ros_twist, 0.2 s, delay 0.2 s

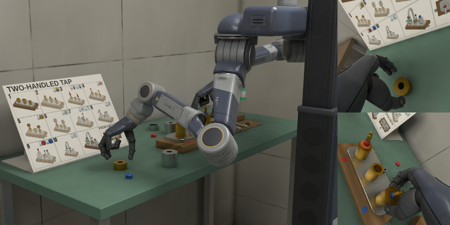R 399 -75 104, -1 0 -100, 81 59 -1, 38, tips 15 21 124, 24 73 125, 6 73 125, -10 42 56, -22 42 51. L 389 401 46, 0 0 -100, -86 -51 0, 59, tips 15 -10 124, 24 -83 125, 7 -84 125, -10 -40 66, -21 -39 59. Base. Camera -678 1372 487, 65 -74 -20, -75 -66 0

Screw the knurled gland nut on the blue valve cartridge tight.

right_twist: {linear: {x: 0.000, y: 0.002, z: 0.000}, angular: {x: 0.00, y: 0.02, z: -2.06}}
right_gripper: {position: 0.023}
right_thumb: {thumb_x: 0.000, thumb_y: 0.000, thumb_z: 0.000}
right_index: {index_x: 0.000, index_y: 0.000, index_z: 0.000}
right_middle: {middle_x: 0.000, middle_y: 0.000, middle_z: 0.000}
right_ring: {ring_x: 0.000, ring_y: 0.000, ring_z: 0.000}
right_little: {little_x: 0.000, little_y: 0.000, little_z: 0.000}
left_twist: {linear: {x: 0.000, y: 0.000, z: 0.000}, angular: {x: 0.00, y: 0.00, z: 0.00}}
left_gripper: {position: 0.058}
left_thumb: {thumb_x: 0.000, thumb_y: 0.000, thumb_z: 0.000}
left_index: {index_x: 0.000, index_y: 0.000, index_z: 0.000}
left_middle: {middle_x: 0.000, middle_y: 0.000, middle_z: 0.000}
left_ring: {ring_x: 0.000, ring_y: 0.000, ring_z: 0.000}
left_little: {little_x: 0.000, little_y: 0.000, little_z: 0.000}
cmd_vel: {linear: {x: 0.000, y: 0.000}, angular: {z: 0.00}}
